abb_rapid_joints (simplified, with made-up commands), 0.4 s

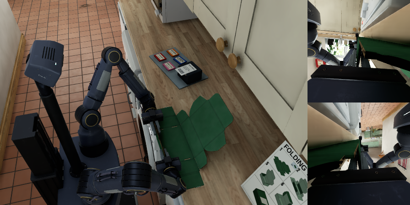R joints 19 36 6 114 59 69 32, 402 -68 46, -1 98 -18, -100 -1 0, 10. L joints 22 35 10 117 61 64 32, 399 60 48, 4 -98 -18, 100 4 0, 13. Torso joints 472. Base. Camera 233 -860 1164, 12 71 -69, 98 -21 -5
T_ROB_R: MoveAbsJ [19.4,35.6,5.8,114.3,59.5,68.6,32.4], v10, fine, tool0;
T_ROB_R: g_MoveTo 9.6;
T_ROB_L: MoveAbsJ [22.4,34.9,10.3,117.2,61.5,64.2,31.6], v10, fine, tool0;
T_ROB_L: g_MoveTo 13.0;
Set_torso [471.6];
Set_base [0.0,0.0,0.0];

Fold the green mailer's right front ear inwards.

T_ROB_R: MoveAbsJ [19.1,35.8,5.8,113.9,59.0,68.8,32.8], v10, fine, tool0;
T_ROB_R: g_MoveTo 0.1;
T_ROB_L: MoveAbsJ [22.4,35.2,10.0,116.2,60.0,65.4,32.4], v10, fine, tool0;
T_ROB_L: g_MoveTo 45.5;
Set_base [0.0,-0.1,0.0];
